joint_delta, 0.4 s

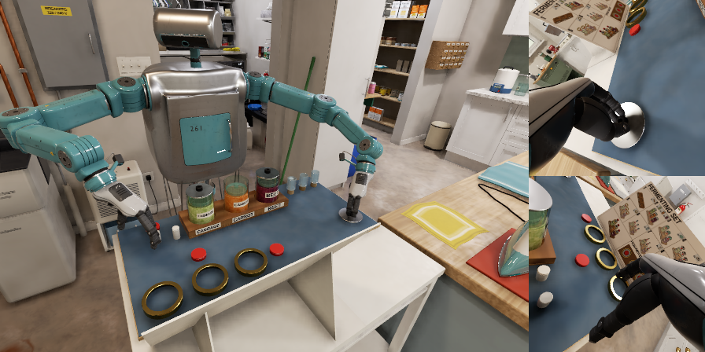R joints 73 70 -69 104 84 -54 -2, 502 -319 1025, 0 0 -100, 83 56 1, 96, tips 15 -12 123, 21 101 126, 4 106 125. L joints 80 46 -88 55 117 -52 -56, 601 329 936, 0 0 -100, -63 78 0, 12, tips 16 -33 124, 21 -61 125, 4 -60 126. Torso joints 355. Base. Camera 1086 -331 1480, -74 46 -49, 51 86 4

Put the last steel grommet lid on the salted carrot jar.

R500501500500500500500500t500499500i500504499m500500500 L553543490613454490604488t500489497i500506498m500506498
